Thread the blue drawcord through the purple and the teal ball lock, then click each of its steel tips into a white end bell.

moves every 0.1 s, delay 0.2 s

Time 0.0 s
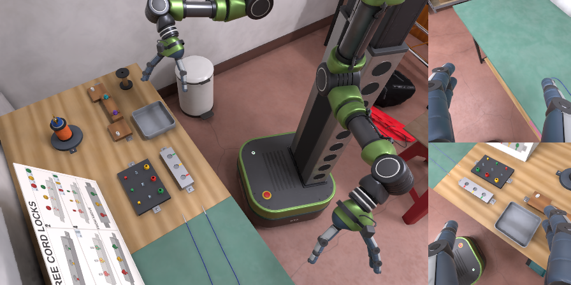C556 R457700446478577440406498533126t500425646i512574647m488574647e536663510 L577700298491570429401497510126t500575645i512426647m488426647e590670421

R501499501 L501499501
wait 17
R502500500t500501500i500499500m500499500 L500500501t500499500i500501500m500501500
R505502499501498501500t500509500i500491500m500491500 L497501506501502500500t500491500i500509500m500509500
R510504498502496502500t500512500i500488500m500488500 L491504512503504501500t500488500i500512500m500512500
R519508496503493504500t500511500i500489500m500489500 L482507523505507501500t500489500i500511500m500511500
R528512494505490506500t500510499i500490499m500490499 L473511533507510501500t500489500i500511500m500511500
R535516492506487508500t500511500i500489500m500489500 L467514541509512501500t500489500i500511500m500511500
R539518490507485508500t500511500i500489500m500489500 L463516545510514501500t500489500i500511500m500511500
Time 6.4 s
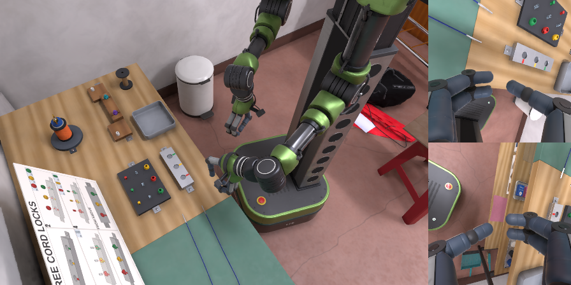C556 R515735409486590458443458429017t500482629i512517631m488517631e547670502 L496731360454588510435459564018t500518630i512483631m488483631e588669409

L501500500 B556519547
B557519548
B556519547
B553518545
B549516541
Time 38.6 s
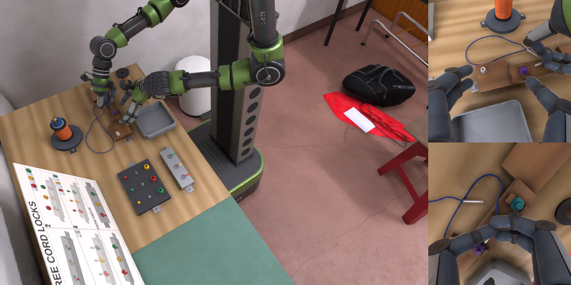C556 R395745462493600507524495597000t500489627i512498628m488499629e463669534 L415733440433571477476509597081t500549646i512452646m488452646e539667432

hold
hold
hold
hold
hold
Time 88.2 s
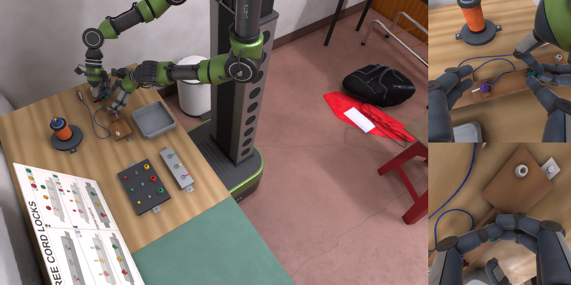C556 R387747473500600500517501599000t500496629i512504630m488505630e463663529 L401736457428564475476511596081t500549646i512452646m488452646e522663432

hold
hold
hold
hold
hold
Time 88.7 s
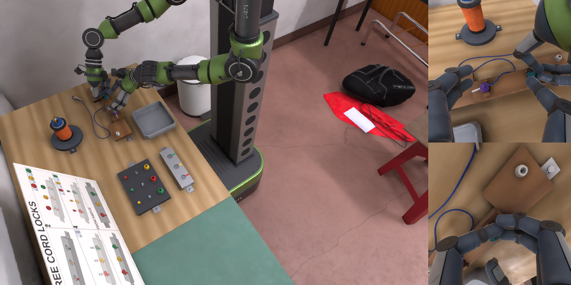C556 R387747473500600500517501599000t500496629i512504630m488505630e463663529 L401736457428564475476511596081t500549646i512452646m488452646e522663432

hold
hold
hold
hold
hold
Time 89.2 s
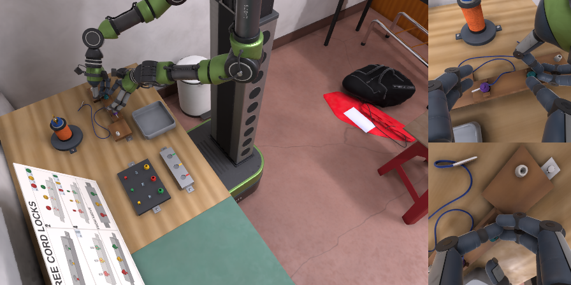C556 R387747473500600500517501599000t500496629i512504630m488505630e463663529 L401736457428564475476511596081t500549646i512452646m488452646e522663432

hold
hold
hold
hold
hold
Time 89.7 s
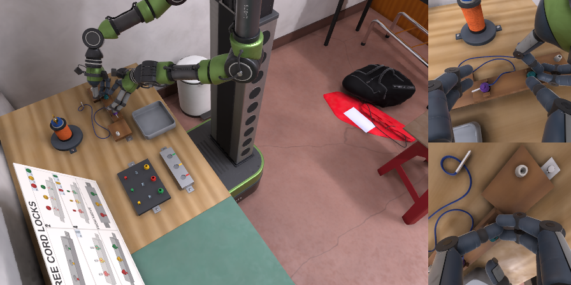C556 R387747473500600500517501599000t500496629i512504630m488505630e463663529 L401736457428564475476511596081t500549646i512452646m488452646e522663432

hold
hold
hold
hold
hold
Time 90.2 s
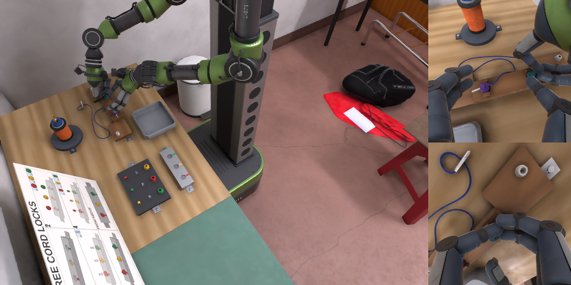C556 R387747473500600500517501599000t500496629i512504630m488505630e463663529 L401736457428564475476511596081t500549646i512452646m488452646e522663432

hold
hold
hold
hold
hold
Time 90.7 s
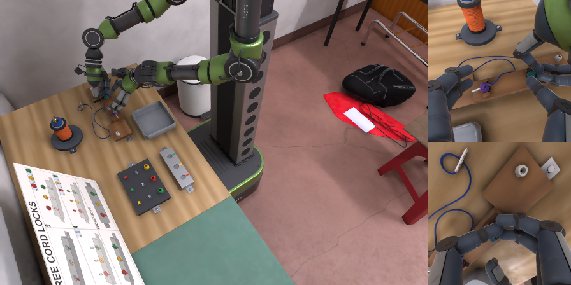C556 R387747473500600500517501599000t500496629i512504630m488505630e463663529 L401736457428564475476511596081t500549646i512452646m488452646e522663432

hold
hold
hold
hold
hold
hold
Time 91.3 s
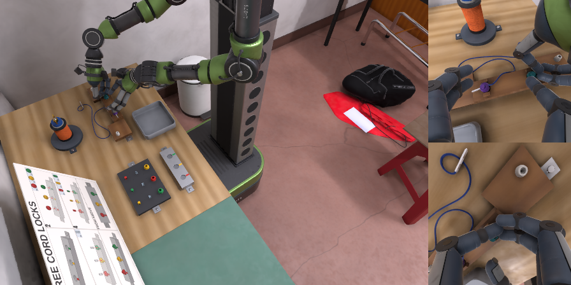C556 R387747473500600500517501599000t500496629i512504630m488505630e463663529 L401736457428564475476511596081t500549646i512452646m488452646e522663432

hold
hold
hold
hold
hold
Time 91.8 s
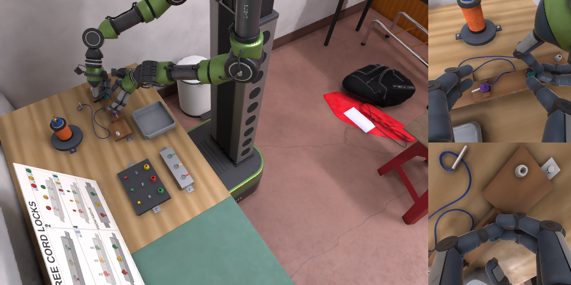C556 R387747473500600500517501599000t500496629i512504630m488505630e463663529 L401736457428564475476511596081t500549646i512452646m488452646e522663432

hold
hold
hold
hold
hold
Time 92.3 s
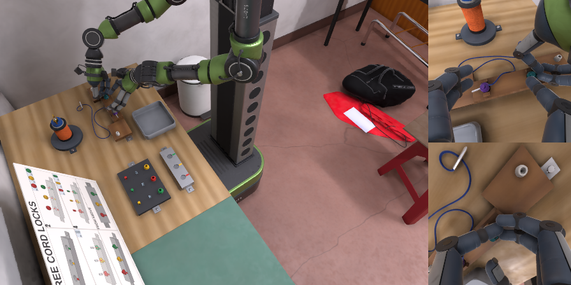C556 R387747473500600500517501599000t500496629i512504630m488505630e463663529 L401736457428564475476511596081t500549646i512452646m488452646e522663432

hold
hold
hold
hold
hold
